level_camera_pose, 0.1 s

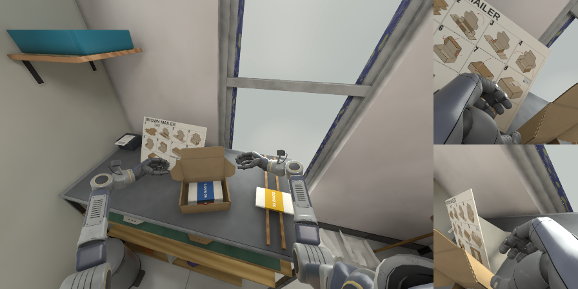R 110 507 498, -95 31 -8, -9 -1 100, 33, tips 15 23 124, 21 71 126, 4 71 125, -12 71 121, -28 73 109. L -239 507 466, 94 31 9, 9 1 -100, 34, tips 15 -22 124, 21 -72 125, 4 -71 125, -13 -71 121, -27 -74 109. Base. Camera 1510, 0 62 79, 100 0 0
R528627374405531492491499600033t500500500i500500500m500500500r500500500l500500500 L440627366594531509509501400034t500500500i500500500m500500500r500500500l500500500 B500500500

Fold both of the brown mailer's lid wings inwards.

R523627374405531492491498600032 L445627367595531509508502400034t500499500i500499500m499500500r501500500
